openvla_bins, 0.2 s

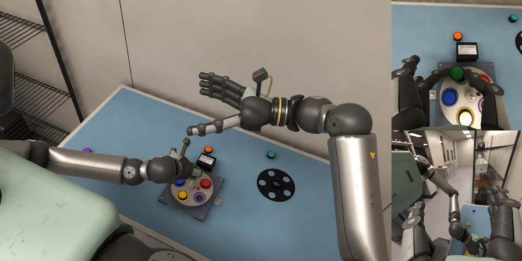R 11 -53 645, -98 -9 16, 17 -72 67, 126, tips 0 -75 145, 23 74 147, 0 74 147, -23 74 147. L -20 120 1035, 31 6 95, 86 41 -31, 26, tips 0 23 145, 23 -77 145, 0 -21 146, -23 -78 144. Base. Camera 929, 4 -66 -75

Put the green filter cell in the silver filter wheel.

128 128 128 128 128 128 255 128 128 128 128 128 128 128 128 128 128 128 128 134 139 132 128 128 128 23 128 128 128 128 128 128 128 128 128 128 128 128 128 128 128
